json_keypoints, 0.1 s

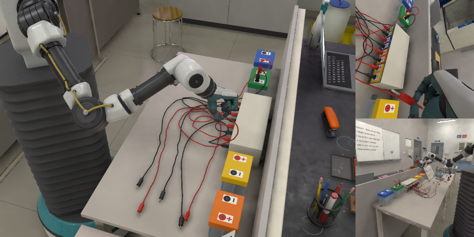R 513 -516 264, 15 -38 -91, 89 45 -4, 0, tips 17 36 106, 19 54 108, 6 45 64, -10 42 57, -22 42 52. Base. Camera 108 -1250 1019, 23 70 -67, 95 -31 0
{"arm": {"points": [494.9, -469.4, 372.9, 504.5, -520.0, 264.0, 522.4, -511.0, 263.3], "thumb": [17.1, 36.3, 106.1], "index": [19.1, 54.4, 107.8], "middle": [6.3, 44.6, 64.0], "ring": [-10.0, 42.5, 56.9], "little": [-21.8, 41.6, 51.6]}, "base": [0.0, 0.0, 0.000]}

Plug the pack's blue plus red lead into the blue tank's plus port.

{"arm": {"points": [507.5, -467.2, 380.7, 516.2, -519.7, 272.7, 535.4, -513.8, 273.3], "thumb": [17.5, 38.7, 104.7], "index": [19.3, 51.3, 106.7], "middle": [6.3, 43.6, 67.0], "ring": [-10.1, 42.1, 59.1], "little": [-21.0, 41.0, 53.0]}, "base": [0.1, 0.1, 0.000]}
